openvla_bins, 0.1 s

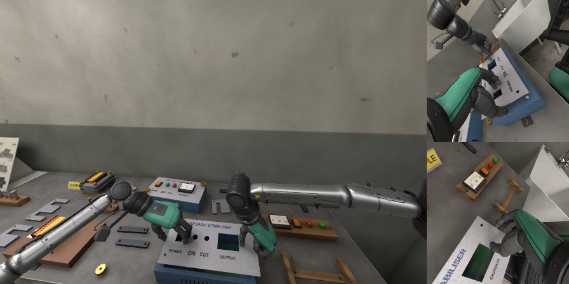R 112 309 428, -26 88 40, 96 29 -1, 33, tips 15 24 125, 24 71 125, 6 71 126, -10 41 66, -21 39 60. L -117 302 448, 23 88 42, -97 15 21, 52, tips 16 -9 124, 24 -78 125, 7 -75 124, -10 -42 58, -22 -41 53. Base. Camera 543, -1 -93 -38

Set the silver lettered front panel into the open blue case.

127 131 127 130 128 128 46 128 128 128 128 128 128 128 128 128 128 128 128 128 128 128 126 130 128 130 128 129 106 128 130 128 128 127 128 128 127 128 128 128 128 128 128 128 128 128 128
